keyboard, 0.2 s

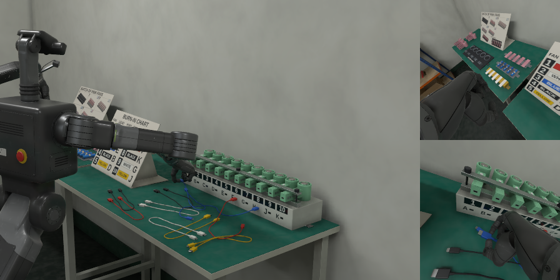R -107 728 2140, -12 96 25, 90 0 43, 5, tips 18 32 107, 18 59 109, 6 45 65, -10 43 58, -22 41 52. L -715 456 2398, 30 95 -1, 30 -11 -95, 14, tips 17 -27 107, 17 -67 108, 7 -44 74, -10 -40 66, -21 -39 59. Base. Camera 776, 0 25 97, 100 -1 0

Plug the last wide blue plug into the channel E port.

R> d14 r14 s13 e8 x5
